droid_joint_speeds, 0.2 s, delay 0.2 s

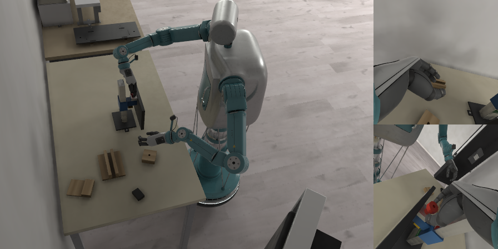R joints 70 23 -66 63 108 -79 -78, 507 -75 216, -5 15 -99, -31 94 16, 24, tips 15 20 124, 15 74 125, 6 43 74. L joints -2 62 -25 131 -3 -42 128, 448 236 222, 48 -67 -57, -81 -58 0, 30, tips 16 -24 124, 21 -70 125, 4 -69 125. Torso joints 350. Base. Camera 465 1312 1596, -13 -63 -76, -99 10 9

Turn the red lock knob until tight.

[0.02, -0.05, 0.00, -0.11, 0.00, -0.07, -0.08, 0.82, 0.000, 0.005, 0.000, 0.000, -0.005, 0.000, 0.000, 0.000, 0.000, 0.00, 0.00, 0.00, 0.00, 0.00, 0.00, 0.00, 0.68, 0.000, 0.000, 0.000, 0.000, 0.000, 0.000, 0.000, 0.000, 0.000, 0.000, 0.000, 0.000, 0.00]
